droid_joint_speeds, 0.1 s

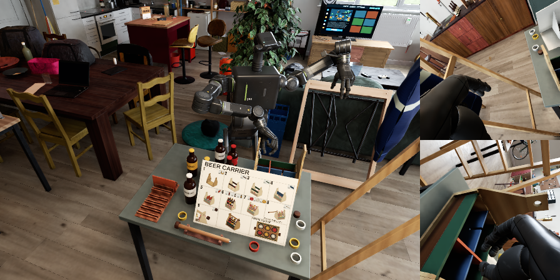R joints 97 26 -106 121 37 -61 38, 446 7 157, 50 -20 -84, 42 91 3, 13, tips 14 33 124, 24 61 125, 6 61 125, -10 40 65, -22 40 58. L joints 18 119 22 113 114 -79 31, 338 357 459, 0 0 -100, -100 0 0, 96, tips 15 12 123, 24 -105 124, 6 -106 125, -10 -40 66, -21 -39 60. Torso joints 314. Base. Camera 1476 -379 993, -81 5 -59, 6 100 1

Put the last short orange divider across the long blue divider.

[0.44, 0.27, 0.20, 0.61, 0.53, -0.78, 0.47, 0.87, 0.000, 0.000, 0.000, 0.000, 0.000, 0.000, 0.000, 0.000, 0.000, 0.000, 0.000, 0.000, 0.000, 0.000, 0.000, -0.01, 0.08, 0.09, -0.13, 0.10, -0.06, -0.06, 0.00, 0.000, 0.000, 0.000, 0.000, 0.000, 0.000, 0.000, 0.000, 0.000, 0.000, 0.000, 0.000, 0.000, 0.000, 0.000, -0.046, 0.000, 0.000, 0.00]
